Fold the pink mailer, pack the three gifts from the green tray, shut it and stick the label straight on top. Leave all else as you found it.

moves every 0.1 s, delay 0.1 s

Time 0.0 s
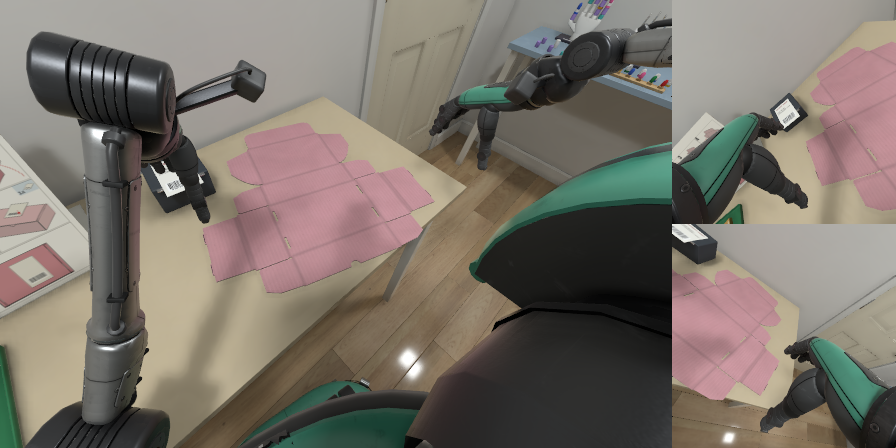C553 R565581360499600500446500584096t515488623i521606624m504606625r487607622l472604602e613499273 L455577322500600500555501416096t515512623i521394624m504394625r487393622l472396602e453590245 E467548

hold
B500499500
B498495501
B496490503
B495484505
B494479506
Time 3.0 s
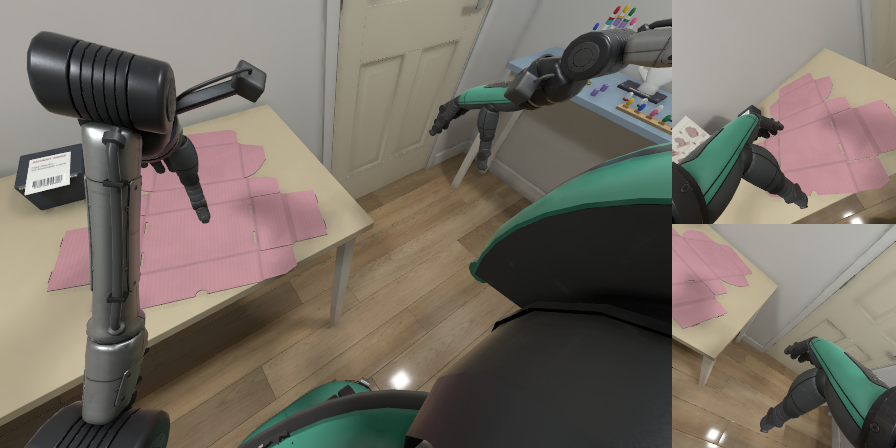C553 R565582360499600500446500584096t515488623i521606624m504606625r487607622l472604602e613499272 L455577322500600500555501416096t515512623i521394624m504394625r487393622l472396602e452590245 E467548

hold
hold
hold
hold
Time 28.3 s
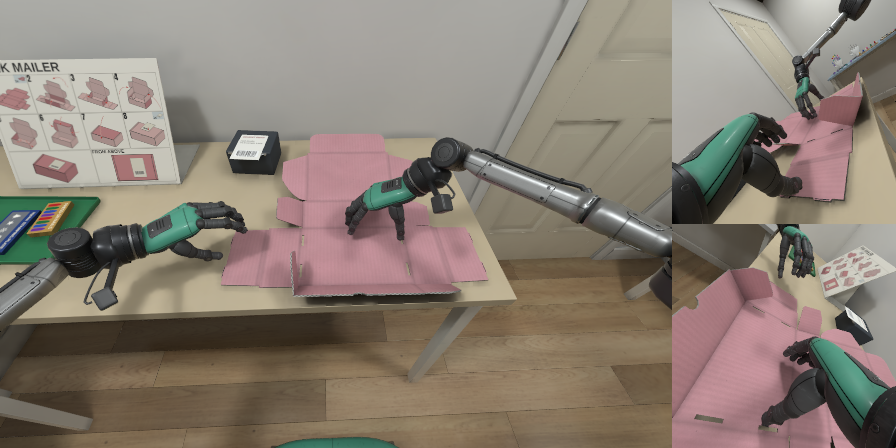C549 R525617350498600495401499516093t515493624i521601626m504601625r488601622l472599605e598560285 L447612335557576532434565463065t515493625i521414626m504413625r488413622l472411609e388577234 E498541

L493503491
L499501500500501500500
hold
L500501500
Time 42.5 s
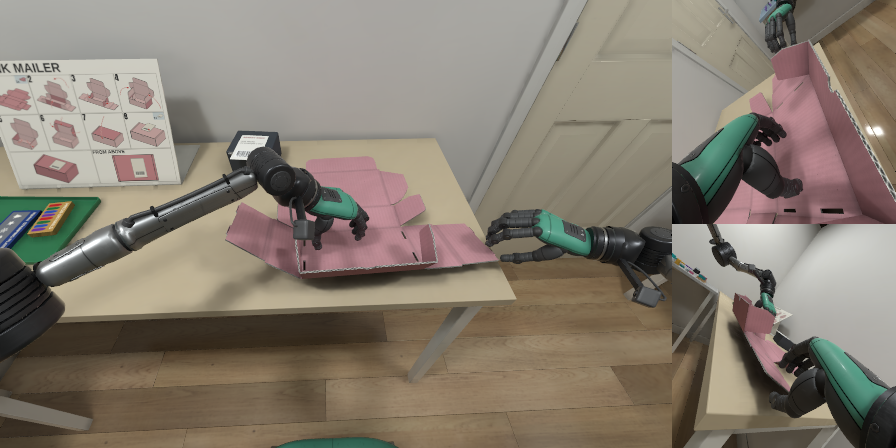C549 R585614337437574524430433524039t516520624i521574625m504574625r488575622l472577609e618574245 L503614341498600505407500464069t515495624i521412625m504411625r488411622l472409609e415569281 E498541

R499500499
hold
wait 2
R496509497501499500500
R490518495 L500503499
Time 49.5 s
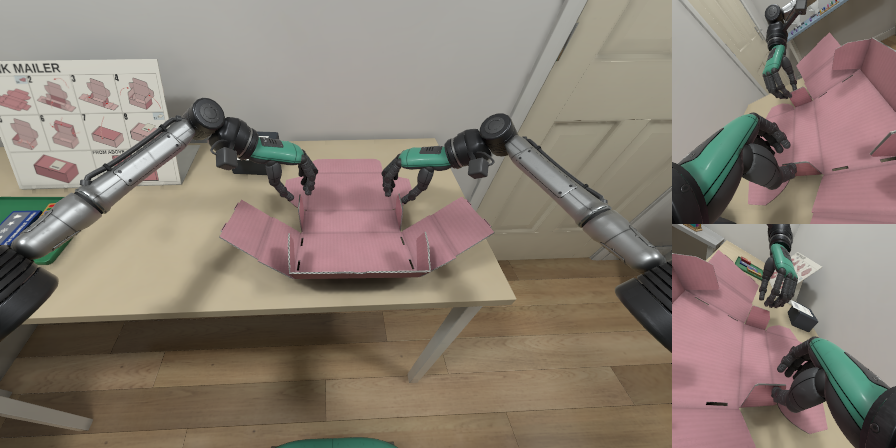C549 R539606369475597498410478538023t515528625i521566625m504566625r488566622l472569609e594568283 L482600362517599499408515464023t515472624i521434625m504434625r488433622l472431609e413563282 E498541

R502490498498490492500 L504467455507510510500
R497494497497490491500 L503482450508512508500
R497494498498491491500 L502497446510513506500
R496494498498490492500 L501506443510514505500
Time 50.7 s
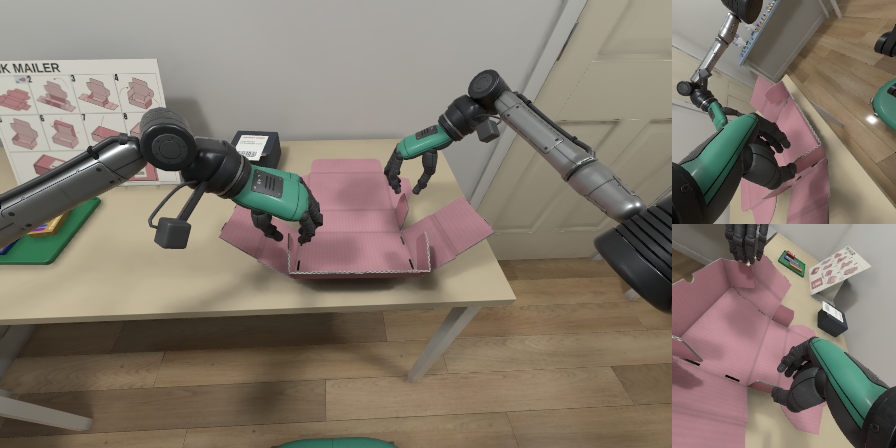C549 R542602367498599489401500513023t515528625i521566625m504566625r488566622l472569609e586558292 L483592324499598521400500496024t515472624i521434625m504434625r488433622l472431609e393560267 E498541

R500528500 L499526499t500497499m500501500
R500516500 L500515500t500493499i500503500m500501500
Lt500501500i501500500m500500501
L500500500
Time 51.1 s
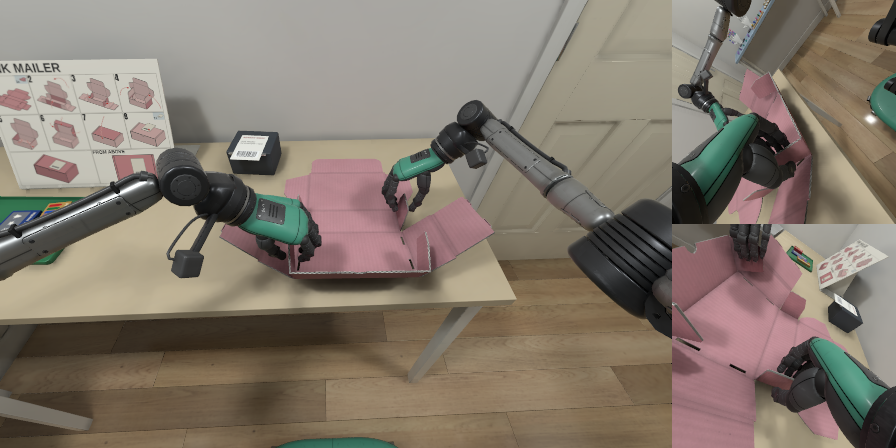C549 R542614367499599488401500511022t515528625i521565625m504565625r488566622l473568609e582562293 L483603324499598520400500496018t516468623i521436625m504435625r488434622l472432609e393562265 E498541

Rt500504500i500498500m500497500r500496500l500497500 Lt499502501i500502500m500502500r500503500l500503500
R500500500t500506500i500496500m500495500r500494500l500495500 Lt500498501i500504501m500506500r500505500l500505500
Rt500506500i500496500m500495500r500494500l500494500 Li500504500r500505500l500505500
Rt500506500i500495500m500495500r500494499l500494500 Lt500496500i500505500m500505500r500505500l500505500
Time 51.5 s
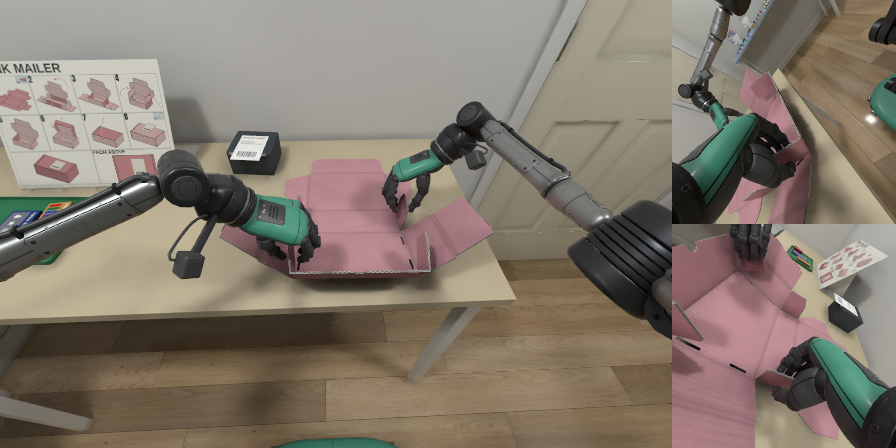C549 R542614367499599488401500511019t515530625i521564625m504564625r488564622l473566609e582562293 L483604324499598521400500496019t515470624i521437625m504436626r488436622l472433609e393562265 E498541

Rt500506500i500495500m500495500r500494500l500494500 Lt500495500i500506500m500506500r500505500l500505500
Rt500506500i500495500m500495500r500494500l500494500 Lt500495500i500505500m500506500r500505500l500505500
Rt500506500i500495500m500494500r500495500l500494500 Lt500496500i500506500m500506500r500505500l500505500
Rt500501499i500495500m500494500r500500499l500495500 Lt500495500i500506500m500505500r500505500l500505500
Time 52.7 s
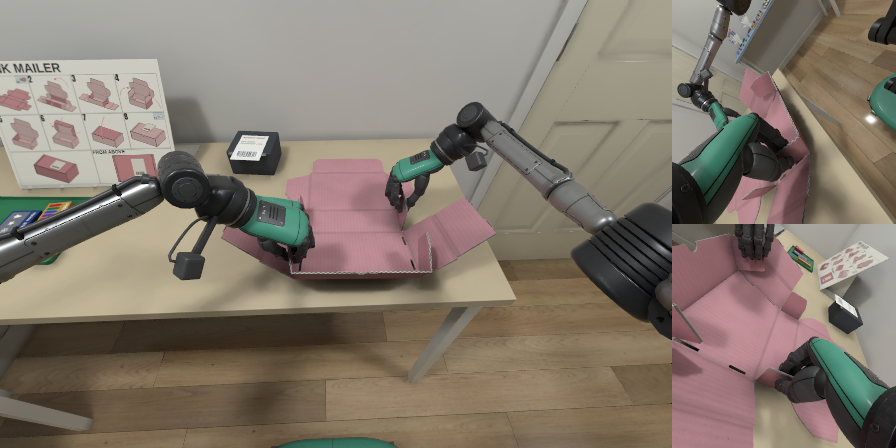C549 R542614367499599490400500510000t514541624i520553625m504555626r487557622l472551610e585563291 L483604324499598521400500496000t516461624i521447626m504449625r488452622l473451609e393563265 E498541

R498498478518497499500 L505522496495500499500
R497500478518497499500 L504518503495500499500
R497502479518497499500 L503514508495500500500
R498505480518497499500t502520492i499488495 L503509511495500500500
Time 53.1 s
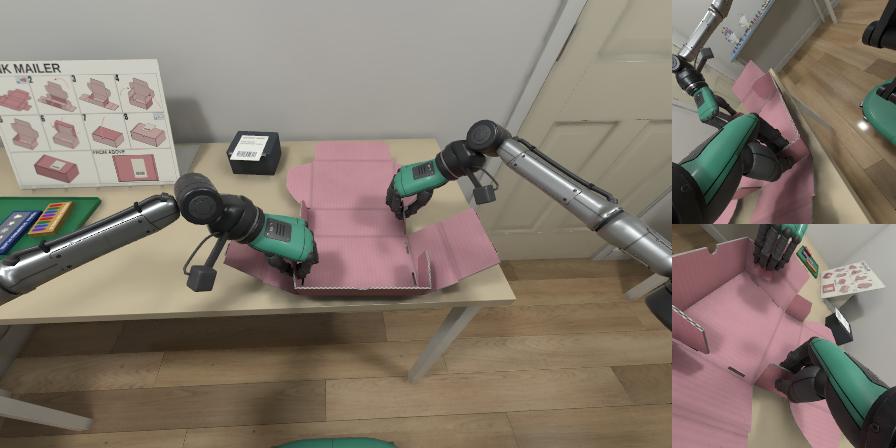C549 R541613359501599517400501505000t515542624i522554625m504555626r488556622l472551610e601567279 L484613322500599513400501497000t516461624i521448625m504449625r487451622l473451609e395566265 E498541

R498507480518496500500 L503506512495500500500
R498511479517496500500 L502505513495500500500i499510496r501505497
R498516480517496500500 L501506513496500500500
R497520481517496500500 L501505511496500500500
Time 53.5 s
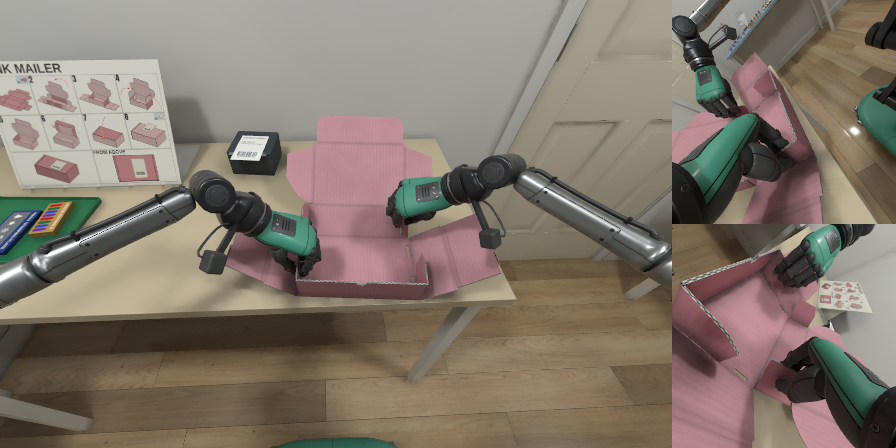C548 R540613353501591542400501501000t514542624i522555625m504554625r488554621l472551610e611567267 L485617326500600505400500497000t516461624i521449625m504449625r487449623l473451609e400568269 E498541

R497523483516495500500t504522491i498488495m500494497r500499500 L501504508496499500500
R497527486515495500500e510501480 L500503507496499500500
R497528489514495501500 L500503507496499500500
R497525494508496501500
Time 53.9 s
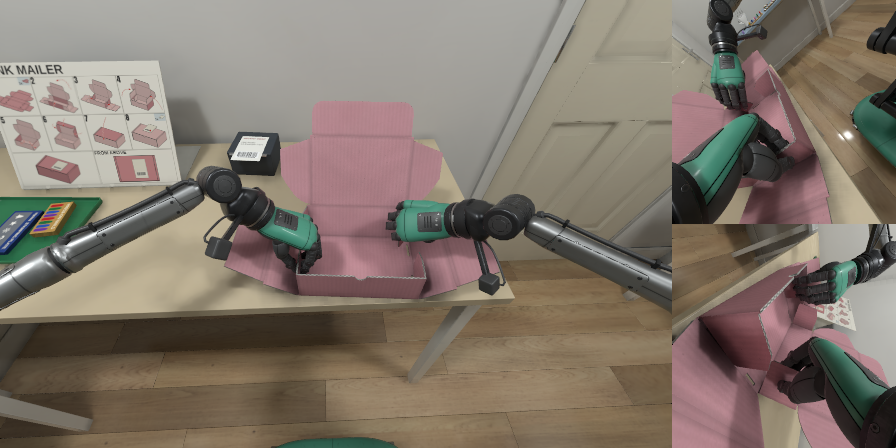C548 R539616348499576565400501497000t510541624i521557626m504553625r488553621l472551610e618567259 L485618328500600498400500497000t516462624i521449625m504449625r486449622l473451609e402569273 E498541

R497520499502497500500
hold
Lt500479491i499508496r502506497
hold
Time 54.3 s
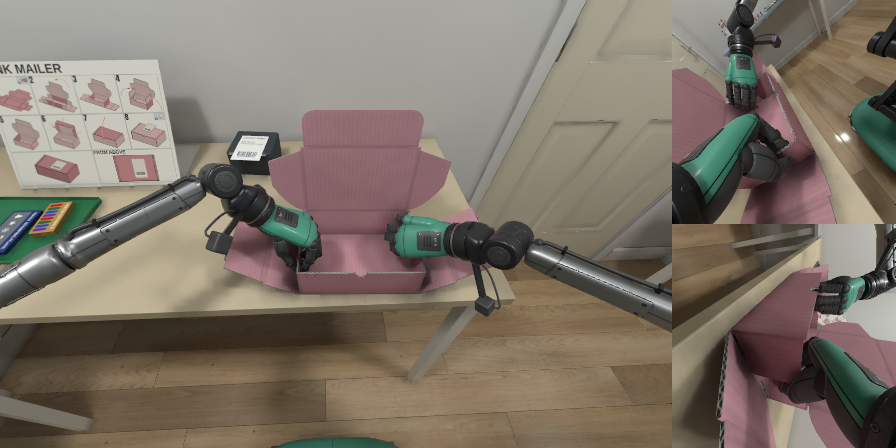C548 R539620346496569572400501494000t509541623i521558626m503553625r488553621l472551610e619567255 L485618328500600496400500497000t516462624i521449625m504449625r486450622l473451609e403569273 E498541

R499509501498499500500t508521492i499486495m501495498l500499499 Lt499480492
R500511500503498500500t508519493i499487495 Lt499481493i500507497m500503498r501505498
R502513499508497500500t508518494i499488496 Lt499483494i500506498m500503499
R503514498511496500500t508517494i500488496m500496498
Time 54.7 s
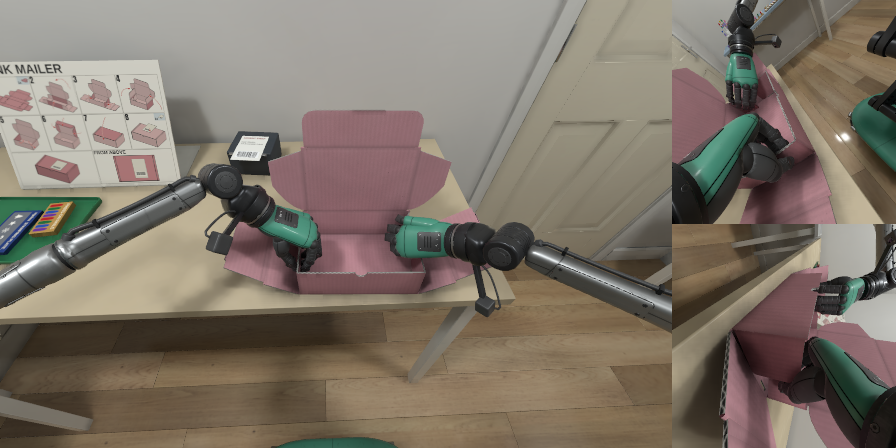C548 R539620346496568573400500494000t509541623i521558626m504554625r488553621l472551609e619567254 L485618328500600496400500497000t516462624i521449625m504449625r487450622l473451609e403569273 E498541

R503514499511497501500i500489496l501500500 L500502503500500500500t499488495i499504498m500502499r501504498
R503511501507498501500t507516494 Lt500496498i500502499m500501499r500501499
L501501503t500501500i500499500m500499500r500499500l500499500
Rt506516495 L502501503500500500500t500501500i500499500m500499500r500499500l500498500
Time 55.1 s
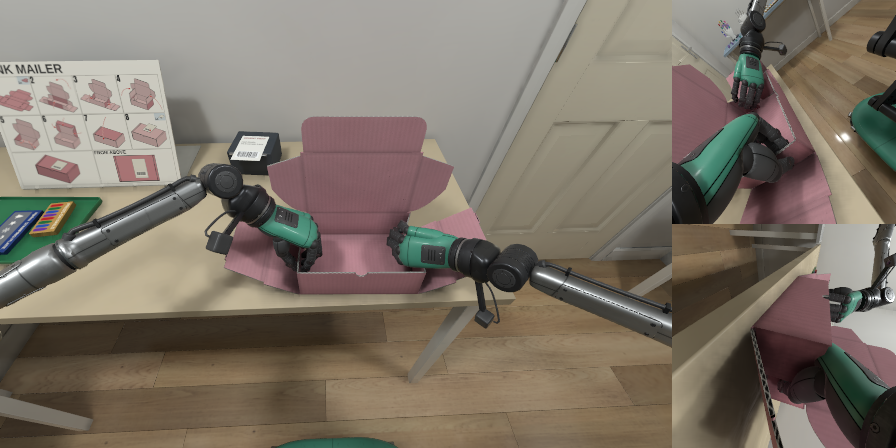C548 R540621345492556582400500490000t510541624i521557626m503554625r488553621l472552609e621566251 L485618328500600496400500497000t516462624i521448625m504448625r487449622l473451609e404569273 E498541

R501512501501499499500t506515495 L502496503t500502500i500498500m500498500r500498500l500497500
L501479503499500500500t500502500i500498500m500497500r500497500l500497500
L499462504498498500500t499505500i500493500m500493500r500493500l499493500
L495462506497491500500t499510500i500488500m500489500r501489500l499483500
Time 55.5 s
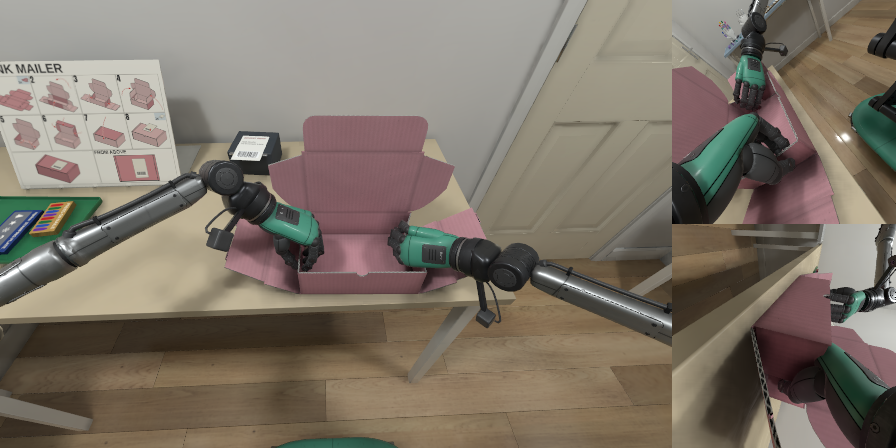C548 R540621345493557582400501491000t510542624i521558626m503554625r488553621l472552609e621567251 L486615329501600496400500497004t516465624i521446625m504446625r487447622l473448609e404568274 E498541

L493474507497484500500t499514500i500485500m500486500r501485499l499484500
L492481507497480500500t500517500i500482500m500484500r500484499l500483500e487489494
L492483508497480500500i500486500m500486500r500489500l500487500e487489494
L493483508498480499500m500490500r500489500l501489500e488490494
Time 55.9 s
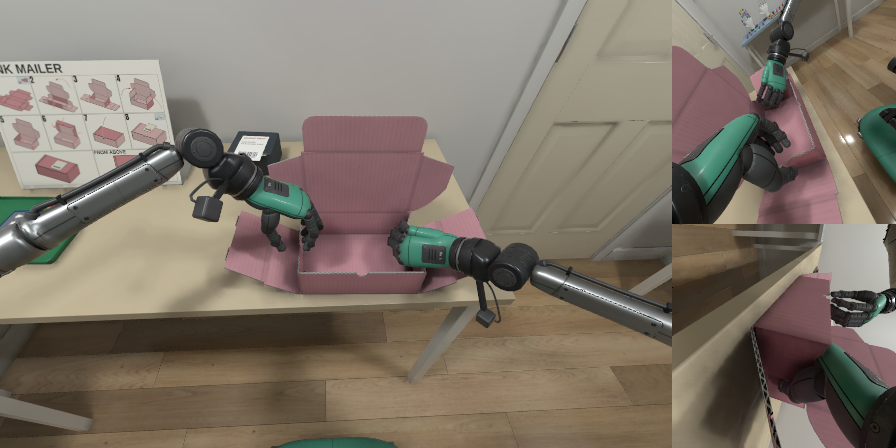C548 R540621345493557582400501491000t510542624i521558626m503554625r488553621l472552609e621567251 L483602330502600493402500479034t515479624i521430625m503431625r488431621l472430609e400563273 E498541

L493483508498480499500t500502500l500493500
L489484506497480499500
L486487505496481498500
L482489503495481496500
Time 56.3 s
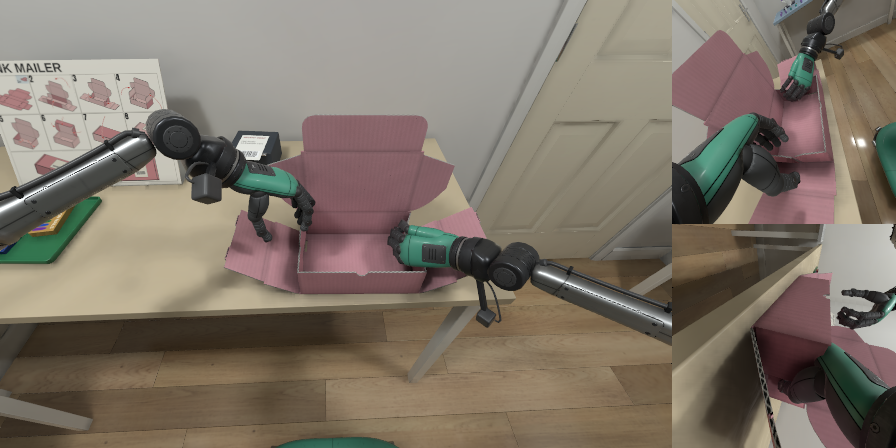C548 R540621345493557582400501490000t510542624i521558626m503554625r488553621l472552609e621566251 L480594332506599491412501452050t515486624i521421625m503421625r488420621l472418610e395559270 E498541

L480491501495481495500
L479492500495481496500
L480491501495482496500
L480491501495482496500
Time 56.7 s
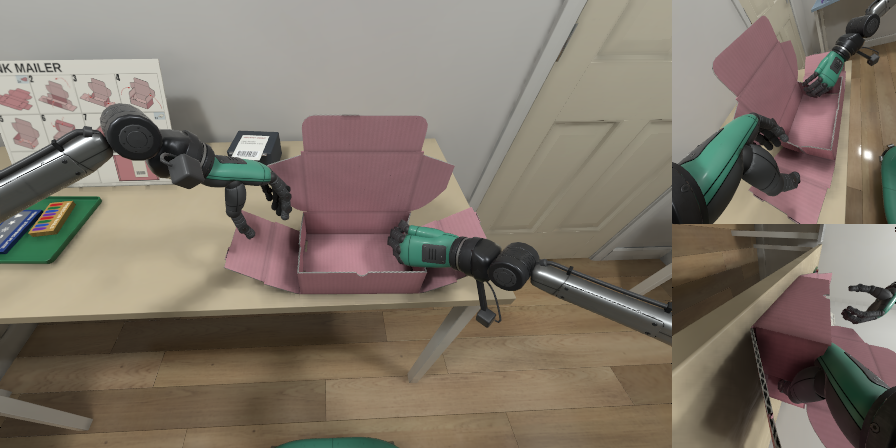C548 R540621345493557582400501490000t510542624i521558626m503554625r488553621l472552609e621566251 L473590332514598488426502432050t515486624i521421625m503421625r488420621l472418610e389556263 E498541

L479492500495481495500
L478494500495481495500
L477498500495482494500
L474512500494484491500
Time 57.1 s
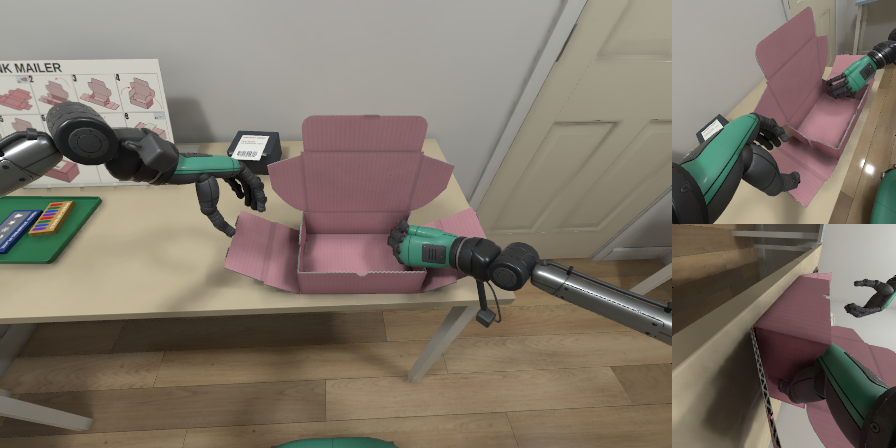C548 R540621345493557582400501490000t510542624i521558626m503554625r488553621l472552609e621566251 L463586331526596487450502414050t515486624i521421625m503421625r488420621l472418610e383552255 E498541

L469526500494486488500
L466534500494487487500
L468532500495487487500
L479521500497491492500
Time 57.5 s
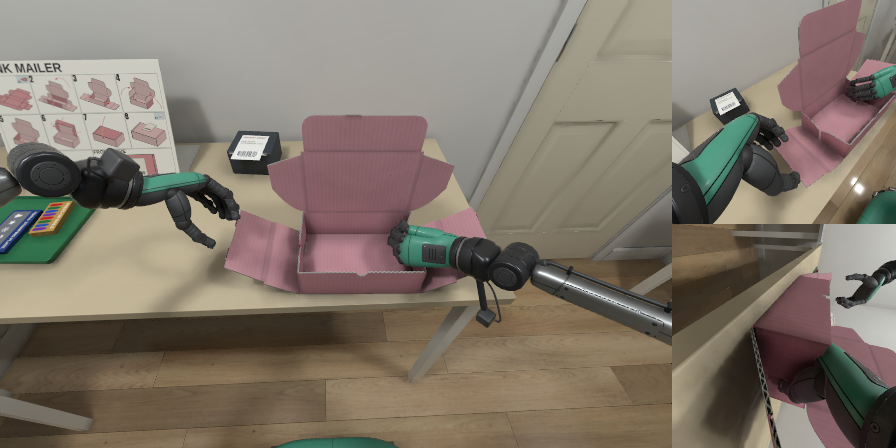C548 R540621345493557582400501490000t510542624i521558626m503554625r488553621l472552609e621566251 L451594331543589487469501405050t515486624i521421625m503421625r488420621l472418610e378549243 E498541

hold
hold
hold
hold
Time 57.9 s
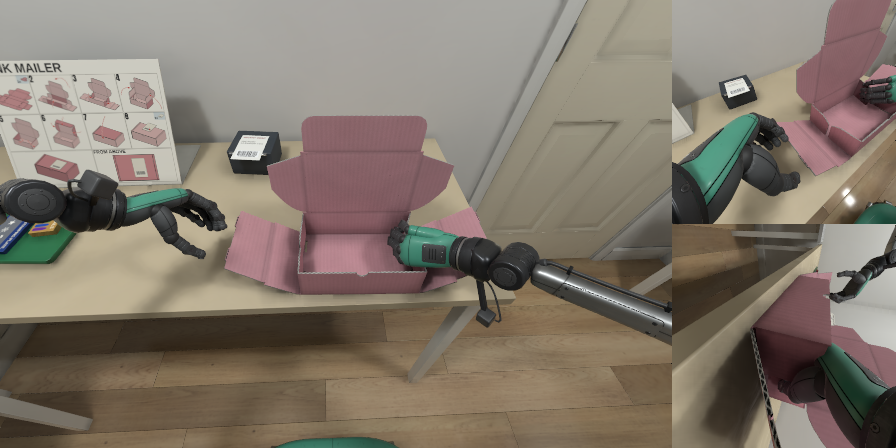C548 R540621345492557582400501490000t510542624i521558626m503554625r488553621l472552609e621566251 L446599330550586488477501403050t515486624i521421625m503421625r488420621l472418610e377547239 E498541

hold
L502501503
hold
L502501503499500500500
L501501502
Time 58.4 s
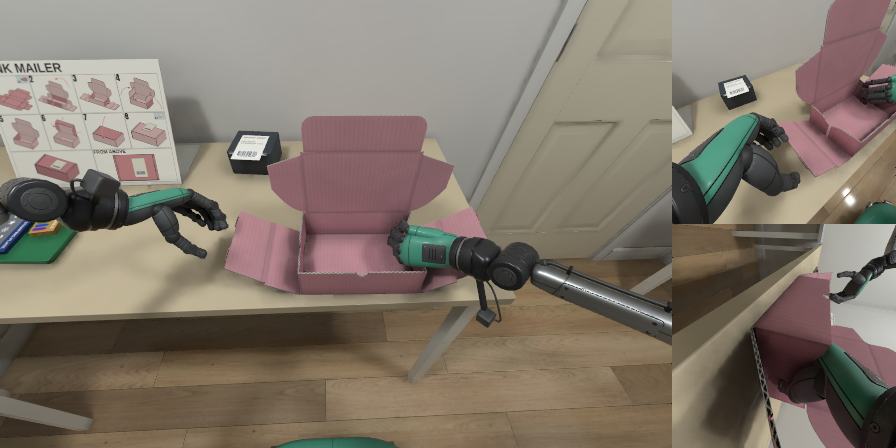C548 R540621345492557582400501490000t510542624i521558626m503554625r488553621l472552609e621566251 L446599330550586488477500403050t515486624i521421625m503421625r488420621l472418610e377547239 E498541

hold
L500504501
L496519501500500501500
L494533500501499502500
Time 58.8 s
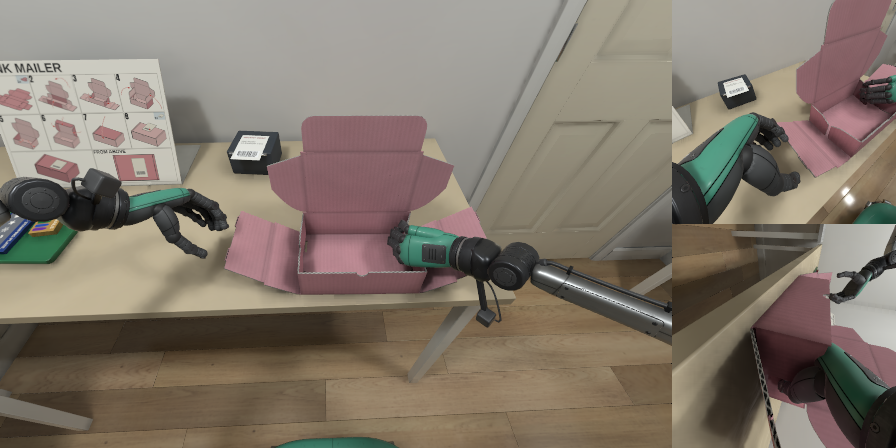C548 R540621345492557582400501490000t510542624i521558626m503554625r488553621l472552609e621566251 L447599330550585488477500403050t515486624i521421625m503421625r488420621l472418610e377548239 E498541

L509525503501500503500
L528506506501500503500e506510515
L540486508501501504500
L543478507501501506500i500499500
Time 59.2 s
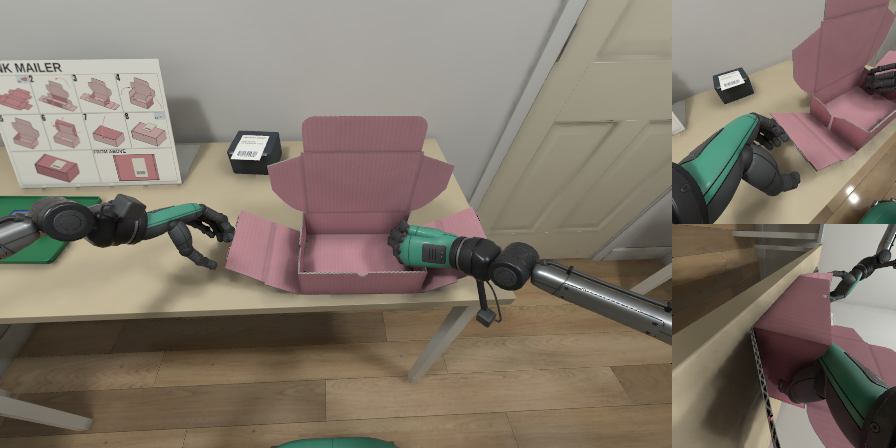C548 R540621345492557582400501490000t510542624i521558626m503554625r488553621l472552609e621566251 L448608331548587489477500403050t515486624i521421625m503421625r488420621l472418610e379551242 E498541

L546480505502501511500
L548486504504501514500i499499501
L544492504505505515500
L538495506505509515500
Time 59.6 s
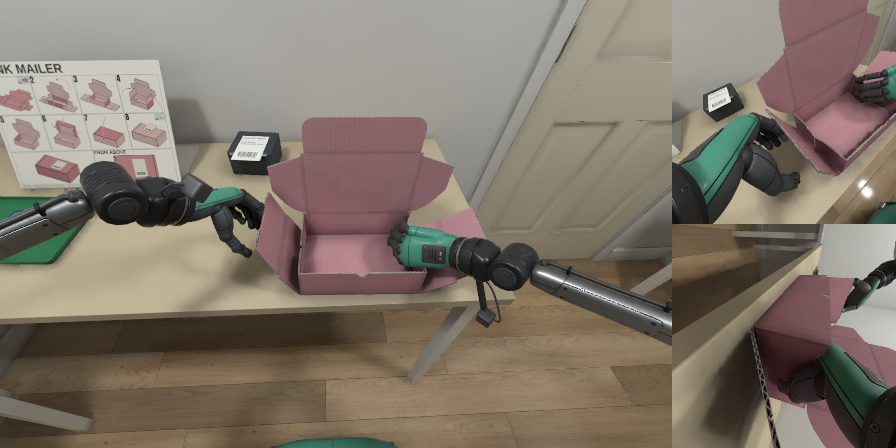C548 R540621346492557582400501490000t510542624i521558626m503554625r488553621l472552609e621566251 L467601333536593491475500403050t515486624i521420625m503421625r488420621l472418610e384557254 E498541

L529498507505513514500
L523500506505515513500
L518503505505516511500i501499500
L516505504506516511500
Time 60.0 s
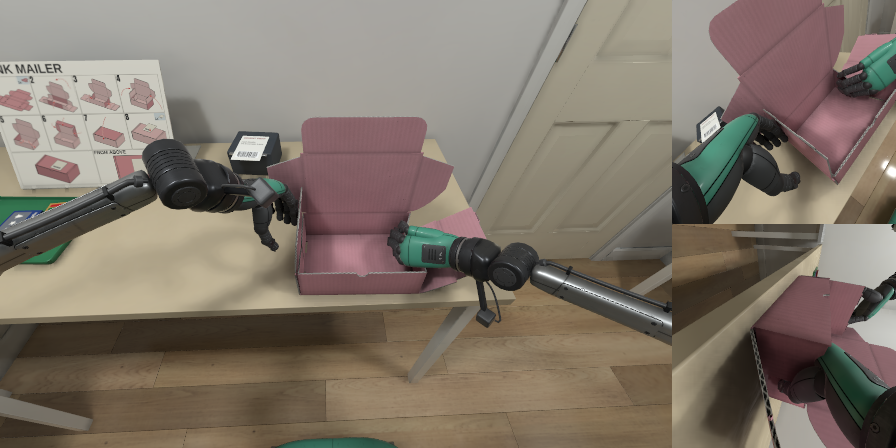C548 R540621345492557582400501490000t510542624i521558626m503554625r488553621l472552609e621566251 L478599335517598494463501407050t515486624i520421626m503421625r488420621l472418610e393561266 E498541

L514509504506517510500i502499499
L514512503506518509500
L512515503505519507500i502497500
L510515503505519506500
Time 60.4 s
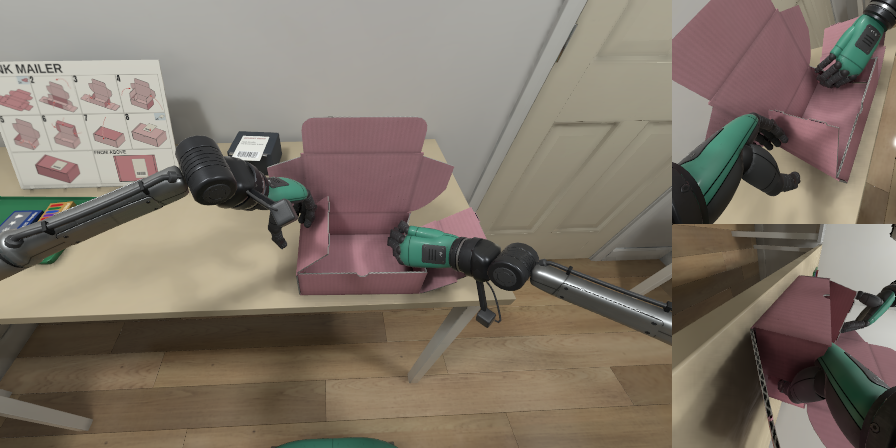C548 R540621345492557582400501490000t510542624i521558626m503554625r488553621l472552609e621566251 L484602337500600501440501420049t515486624i520423625m503421625r488420621l472418610e398562272 E498541

L506513504505519505500i502496501e502498504
L504510505505520504500i501495501
L503510505504520503500
L503510505504520503500i501495500
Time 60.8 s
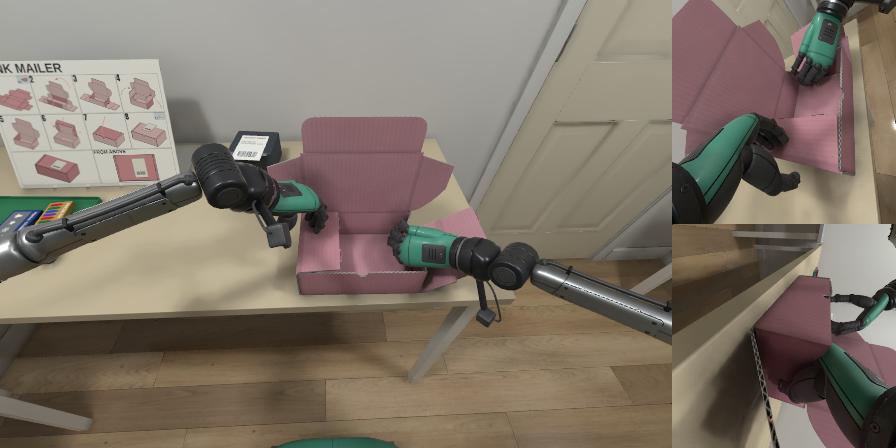C548 R540621345492557582400501490000t510542624i521558626m503554625r488553621l472552609e621566251 L486605338493599510421501439049t515486624i522423625m503421625r488420621l472418610e399561273 E498541

L502510505505519503500
L501511505505519503500i500496500
L500512505506519502500
L500511506506520502500i500498501
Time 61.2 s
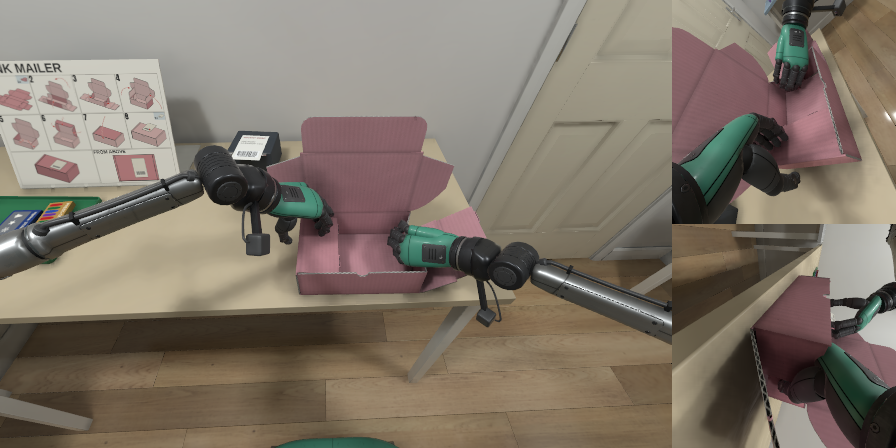C548 R540621345492557582400501490000t510542624i521558626m503554625r488553621l472552609e621566251 L487608340493598518408501460051t515486624i522420625m503421625r488420621l472418610e400561274 E498541

L500511506506520502500i500500501m501500500
L500511506506518502500
L500508504504511501500i500502500
Li500502500
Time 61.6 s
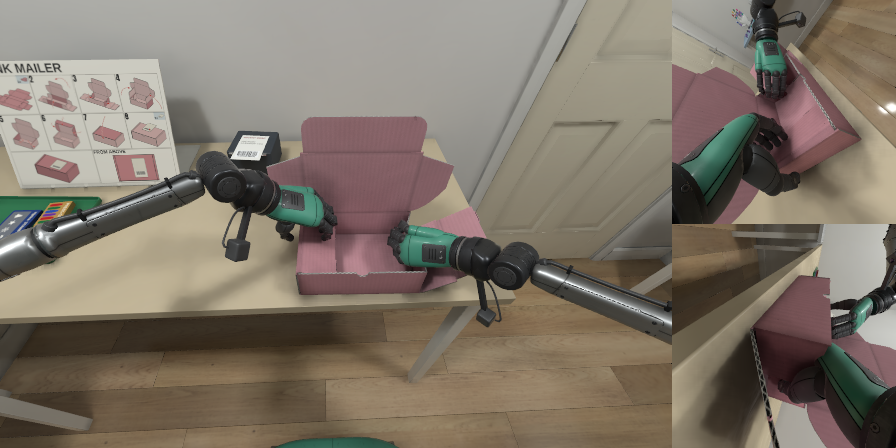C548 R540621345492557582400501490000t510542624i521558626m503554625r488553621l472552609e621566251 L487611342497596529401501487052t515486624i521417626m504421625r488420621l472418610e401562274 E498541

Li500503500
L499503502
L499504502t500497500i500499500m500503500r500503500l500501500
L500508503500500501500t500495500m500505500r500505500l500503500
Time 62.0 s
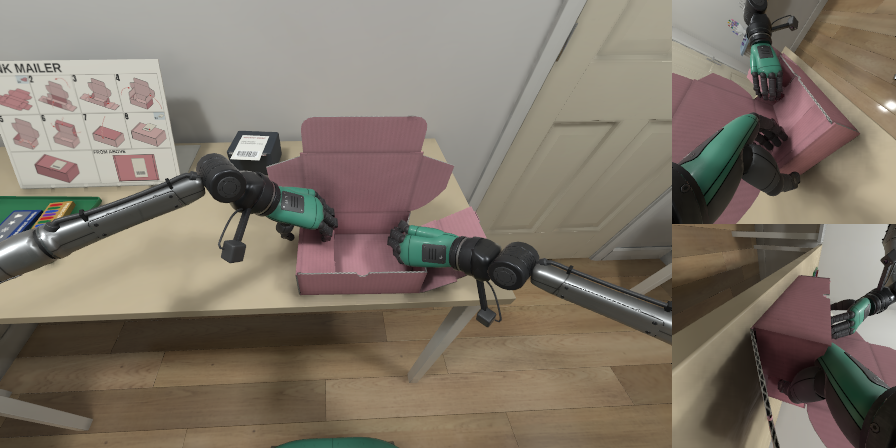C548 R540621345492557582400501490000t510542624i521558626m503554625r488553621l472552609e621566251 L488612342498595532400501493051t515486624i521418626m504421625r488420621l472418610e401562274 E498541

L500512505501500501500r500505500l500503500
L501515506502500500500t500496500m500499500r500505500l500504500
L500516505502500500500t500496500r500505500l500503500
L499514504502500500500r500505500l500504500
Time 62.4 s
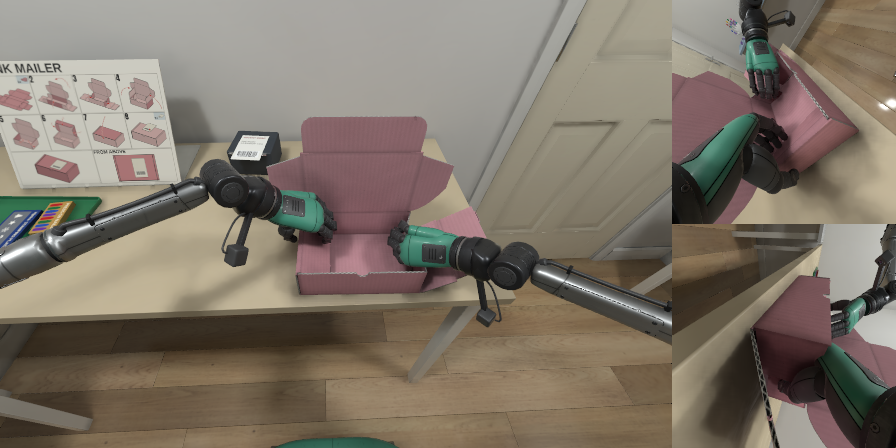C548 R540621345492557582400501490000t510542624i521558626m503554625r488553621l472552609e621566251 L488615343498594533400500494046t515481624i521417626m504424625r488426622l472422610e401563274 E498541

L498513502502500501500t500496500r500505500l500504500
L497512502502500501500t500496500r500505500l500504500
L497512501502500501500r500499500l500504500
L497510501503499500500t500496500r500498500l500505500
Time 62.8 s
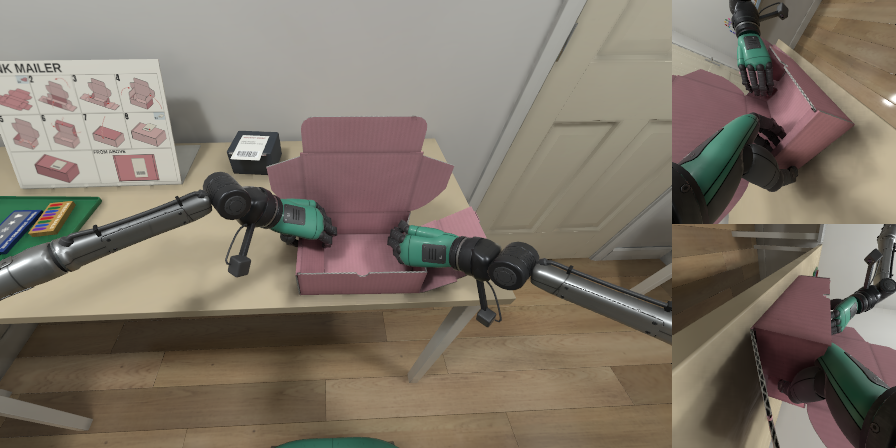C548 R540621345492557582400501490000t510542624i521558626m503554625r488553621l472552609e621566251 L487619344498593536400500494043t515477624i521417626m504422625r488430621l472426610e401565273 E498541

L496509501503499500500l500505500
L496508501503500500500t499496500l500506500
L496507501503500500500t499496500r500501500l500506500
L496505501503499497500r500501500l500506500e493498494
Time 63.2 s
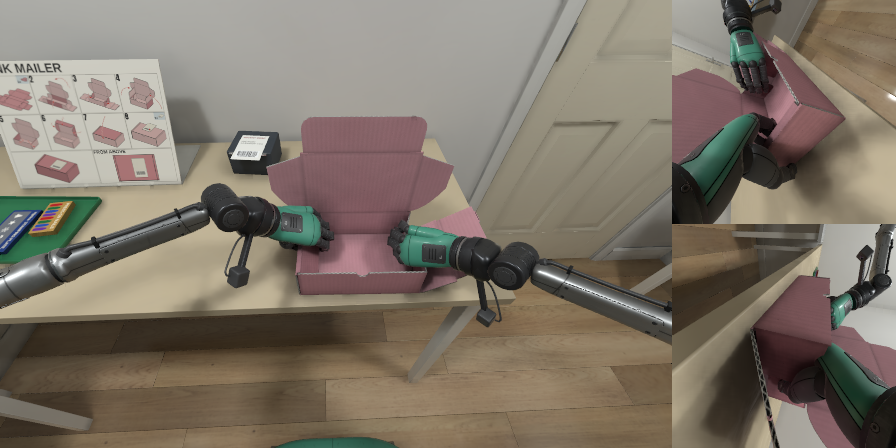C548 R540621345492557582400501490000t510542624i521558626m503554625r488553621l472552609e621566251 L486622344498592540400500494039t516473624i521417626m504422625r487428621l472432610e400566271 E498541

L496502501503499493500t500497500r501500500l501501500
L496500502503500490500t500497500r501500500
L495500502502500490500t500497500r499500500l501501499
L496500502502499490500t500497500r499500500
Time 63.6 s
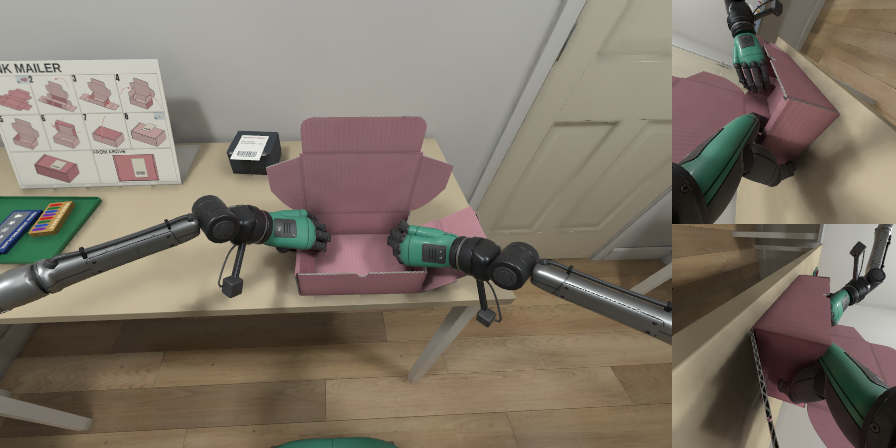C548 R540621345492557582400501490000t510542624i521557626m503554625r488553621l472552609e621566251 L485623343505589545401508494034t515468624i521417626m504422625r488427622l472433610e397566268 E498541

L496499502503499491500t500497500l500503499
L497499503502499493500t500497500l500502499
L497499503t500497500
R501511501 Lt500496500l499502500
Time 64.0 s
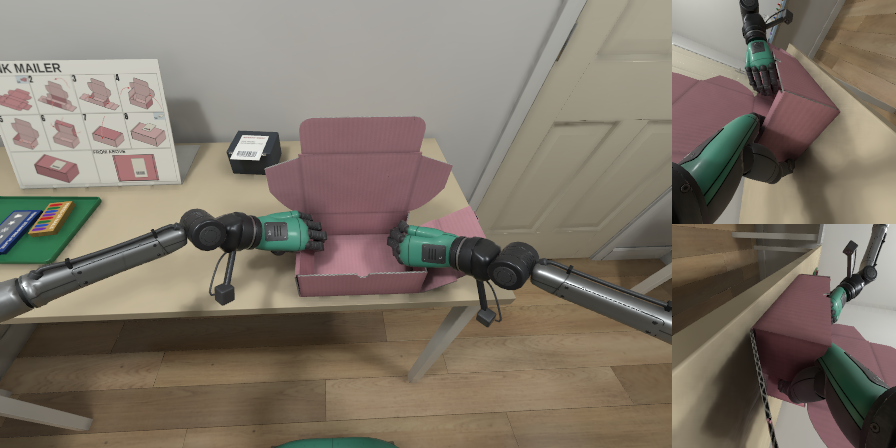C548 R540621345492557581401501490000t510542624i521557626m503554625r488553621l472552609e621566251 L484623343515587548402520494031t515465624i521417626m504422625r487427622l473430609e395567264 E498541

Ll499501500
L499499503501499500500t500495498i500503500m500502500r500498500l499493500
L498499502501499502500t502483493i500510499m500505499
L498499502502499503500t503473486i499516497m500508498r500501499
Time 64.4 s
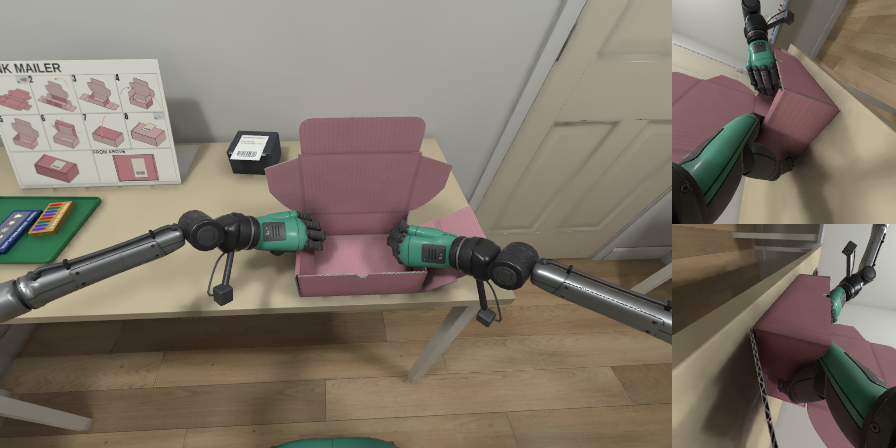C548 R540621345492557581401501490000t510542624i521557626m503554625r488553621l472552609e621566251 L483623343515586548402520494027t515462625i521418626m504422625r487425622l473427609e395567264 E498541

L498500502502499504500t503475487i499514498m500509498r501506499l500499500
L500499501502500504500t503478489i500511498m500509498r501504499l500501500
L500499501m500508498r500504500
L500500501501500501500t502480490m500508498
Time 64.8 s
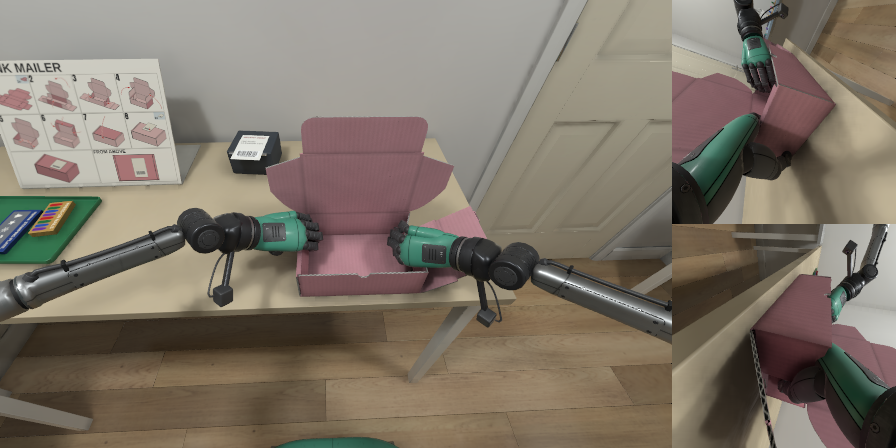C548 R540621345492557582401501490000t510542624i521557626m503554625r488553621l472552609e621566251 L482623344510586550401515494010t516453621i521429624m504428624r488426621l473423609e394566264 E498541

Lt502479490i499508498r500503500l500501500
Lm500507499r500504499
Li500507498l500501500
L502499501t501479489m500507498r500504499l500501500
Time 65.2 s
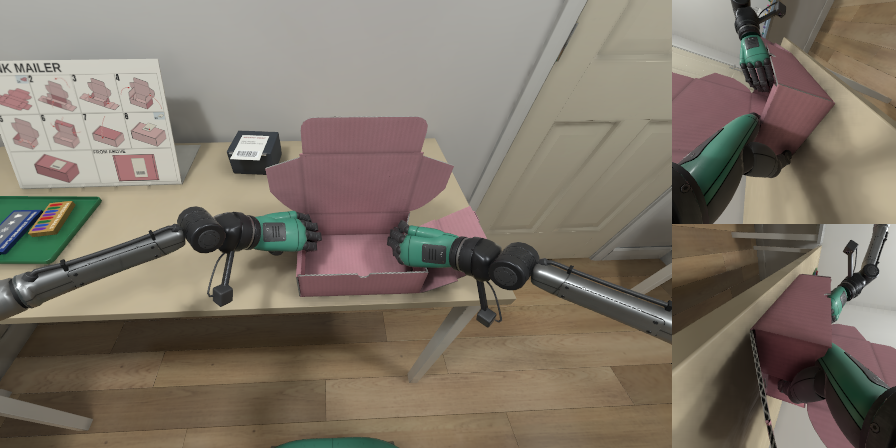C548 R540621345492557582401501490000t510542624i521557626m503554625r488553621l472552609e621566251 L482623344509586550401514494005t517452621i521432624m505431624r487429621l473424609e394566264 E498541

Lt501478489i500507499m500507498
Ll500501500
Lt501477488i500507498m500508498l500501500
Lt501476488i500508498
Ll500501500
hold
Ll500501500
Lm500509497l500501500
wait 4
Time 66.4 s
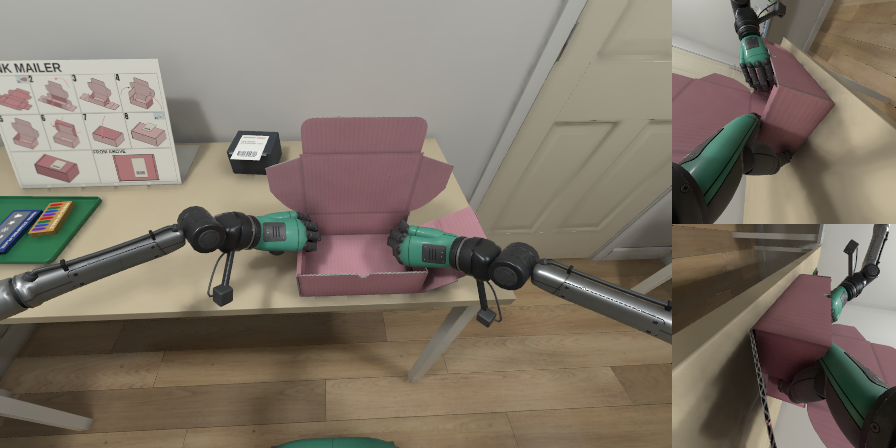C548 R540621345492557582401501490000t510542624i521557626m503554625r488553621l472552609e621566251 L482623343508586550401513494004t516451623i521433624m504431625r487429621l473426609e394566264 E498541

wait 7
L503500500504500501500t501477488r501505499l500501500
L505501500508499502500
L506502499510499503500
L506502499511499503500t500477487i499507498l500501500
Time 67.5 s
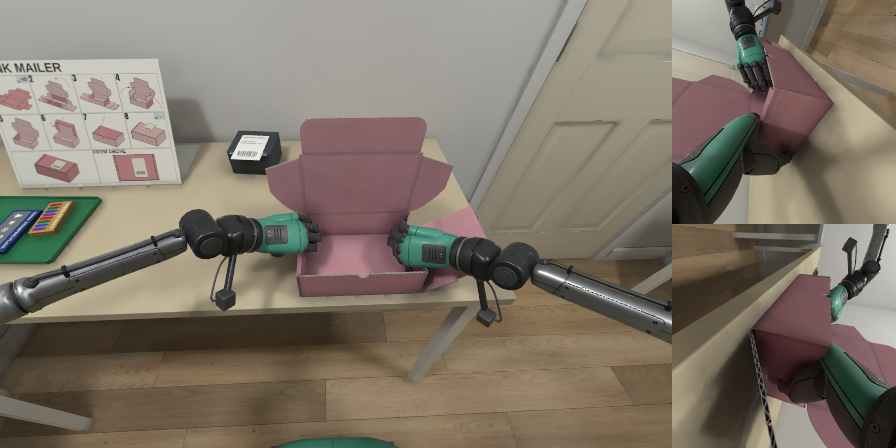C548 R540621345492557582401501490000t510542624i521557626m503554625r488553621l472552609e621566251 L482623343506583555401511493004t517452623i521433624m504432625r488430621l473427609e394567264 E498541

L507503499512500503500t499476487
L507504499512500504500m500507497
L506505500510500503500t501472485i500508498m500506498l500501500
hold
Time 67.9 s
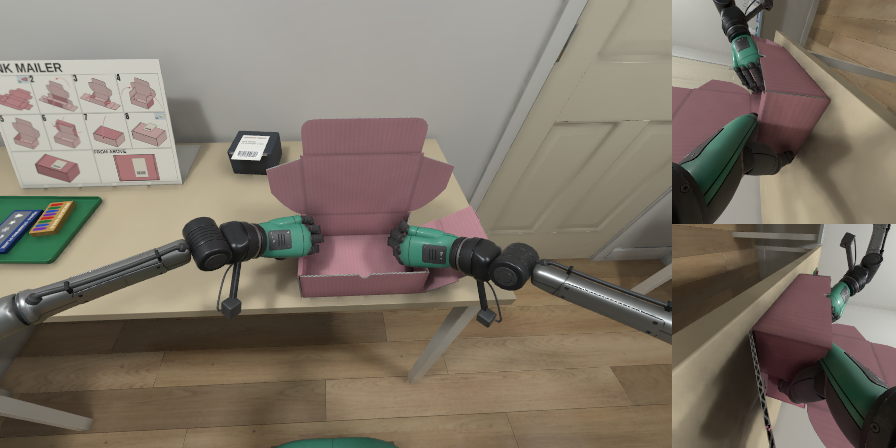C548 R540621345492557582401501490000t510542624i521557626m503554625r488553621l472552609e621566251 L483622344503578563401508494005t519453624i521434624m504433625r488432621l473428609e395569262 E498541

Lt500472484
Ll499501500
Lt499474486i499506498m500505498
L506508499507500503500t499478489i499503499m500503499r500502500
L507509499t498481491i499502499l500501500
L507510499507500504500t498483492i500501500m500502499r499501500
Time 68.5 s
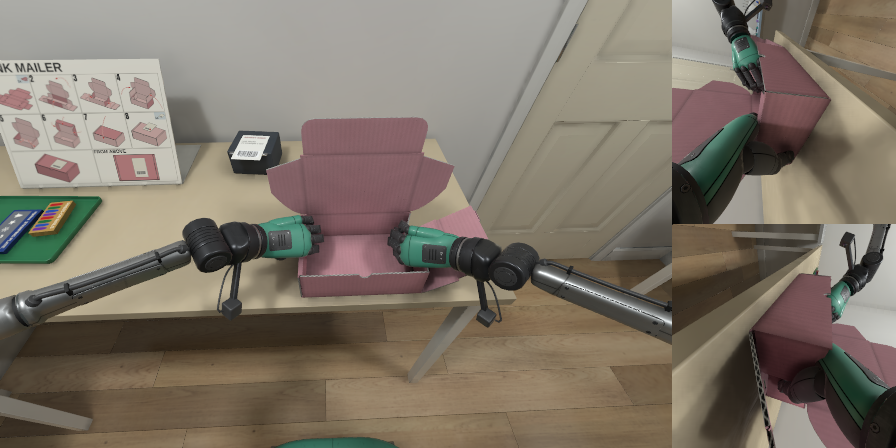C548 R540621345492557582401501490000t510542624i521557626m503554625r488553621l472552609e621566251 L483622344503577564401509494005t520454624i521434624m505433625r488432621l472429609e395569262 E498541

L506512500507499504500t497484493i500501500l500501500
L506513500507500504500t497485493i500499500m500501499r500501500l500501500
L505514500507500505500
L503513501t498483493r500501500l500501500
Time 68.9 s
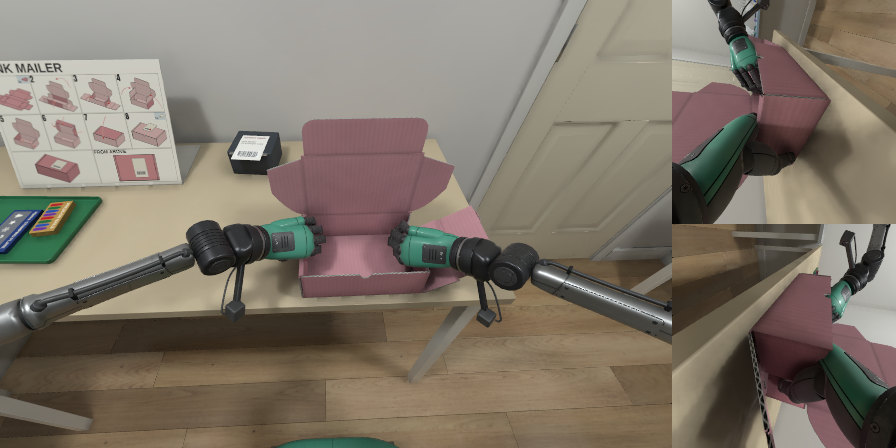C548 R540621346492557582401501490000t510541624i521557626m503554625r488553621l472551609e621566252 L484622344501576565400507494008t519457625i521434624m505434624r487433621l472430609e395571262 E498541

Li500499500r500501500
Lt498484493
Lt498484494
Lm500499501
Lt498484494
